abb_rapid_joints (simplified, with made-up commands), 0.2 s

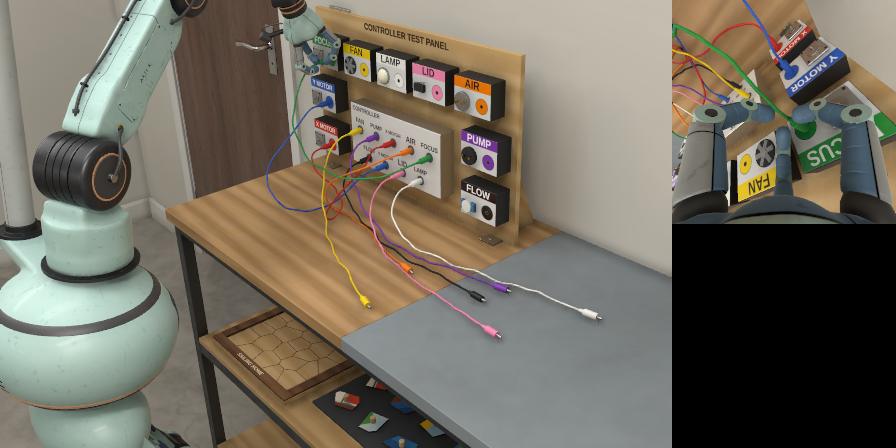R joints -24 38 58 -14 57 11, 661 246 292, 39 0 -92, 88 30 37, 21, tips 0 -20 133, 16 9 132, -15 8 132. Torso joints 290. Base. Camera -433 -1264 828, 53 72 -45, 79 -62 -7
MoveAbsJ [-23.9,37.8,58.2,-13.8,57.0,11.3], v10, fine, tool0;
g_MoveTo 21.0;
Set_thumb [0.0,-19.8,133.3];
Set_index [16.2,8.9,132.4];
Set_middle [-15.3,8.1,132.3];
Set_torso [290.3];
Set_base [0.0,0.0,0.0];

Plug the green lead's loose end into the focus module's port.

MoveAbsJ [-24.4,35.8,60.4,-14.4,57.1,12.3], v80, fine, tool0;
g_MoveTo 23.8;
Set_thumb [0.0,-20.0,132.7];
Set_index [18.2,10.6,132.5];
Set_middle [-17.0,9.2,133.0];
Set_base [-0.2,0.0,0.0];
